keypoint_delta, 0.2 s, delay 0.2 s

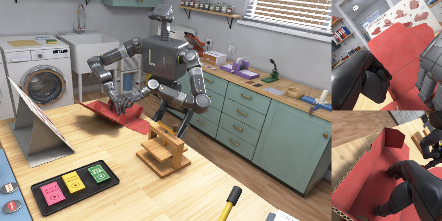R -234 726 1349, -5 99 -10, 83 -1 -56, 85, tips 15 -5 124, 21 96 125, 4 95 125, -12 97 122, -28 97 106. L -187 651 1233, -45 85 -26, 60 51 62, 0, tips 21 -44 80, 17 -48 124, 6 -44 74, -10 -40 66, -22 -39 59. Base. Camera 1522, 4 46 89, 100 -10 0

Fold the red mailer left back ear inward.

R498515502513500492488500510t500504501i501499500m500500500r500500500l500500500 L510483504500499500500499500t500500500i500499500m500500500r500500500l500500500 B500500500
